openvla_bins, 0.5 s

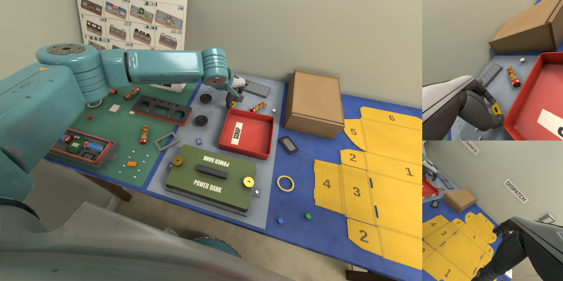R 500 84 132, 0 55 84, 31 -80 52, 96, tips 15 -12 123, 21 106 124, 4 106 125. L 79 -134 629, 0 54 84, -59 68 -44, 14, tips 15 -26 125, 15 -68 125, 6 -44 71. Base. Head 18 57. Camera 469, 0 -55 -84

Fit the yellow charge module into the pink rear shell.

128 128 128 128 128 128 255 128 128 128 128 128 128 128 128 128 128 125 124 128 128 128 0 128 128 128 128 128 128 128 128 126 128 128 128 128 128
